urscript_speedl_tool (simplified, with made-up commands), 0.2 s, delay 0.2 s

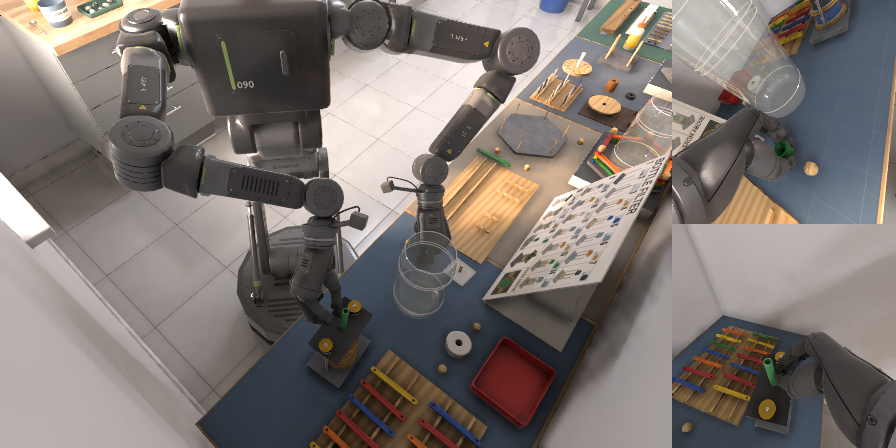R -15 704 324, 41 84 -35, -66 0 -75, 0, tips 16 42 123, 24 51 125, 6 51 124, -10 42 58, -22 41 52. L 201 878 576, 0 100 0, -10 0 100, 13, tips 15 -31 124, 24 -58 126, 6 -59 125, -10 -42 58, -21 -41 53. Base. Camera 893, -1 79 61, 100 2 0

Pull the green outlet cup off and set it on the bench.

right: speedl(in_tool([-0.013, -0.002, 0.039, 0.01, -0.33, 0.01]), a=5)
right: rq_move(255)
right: set_thumb([0.000, 0.000, 0.000])
right: set_index([0.000, 0.000, 0.000])
right: set_middle([0.000, 0.000, 0.000])
right: set_ring([0.000, 0.000, 0.000])
right: set_little([0.000, 0.000, 0.000])
left: speedl(in_tool([0.000, 0.000, 0.000, 0.00, 0.00, 0.00]), a=5)
left: rq_move(255)
left: set_thumb([0.000, 0.000, 0.000])
left: set_index([0.000, 0.000, 0.000])
left: set_middle([0.000, 0.000, 0.000])
left: set_ring([0.000, 0.000, 0.000])
left: set_little([0.000, 0.000, 0.000])
set_base([0.000, 0.000, 0.00])
